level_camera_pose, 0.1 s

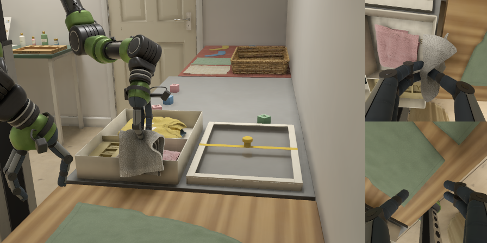R -301 397 784, 0 100 0, -83 0 -56, 65, tips 0 -41 145, 12 40 147, -12 40 147. L -126 415 1122, 0 100 0, -19 0 -98, 5, tips 0 10 142, 12 -12 145, -12 -11 145. Base. Camera 560, -1 32 95, 100 3 0
R425599446500600500417500444065t500500500i500500500m500500500 L469604531500600500481500402005t500500500i500500500m500500500 B500500500

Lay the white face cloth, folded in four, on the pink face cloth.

L470608536500600500481500402000t500483491i500515493m500516493
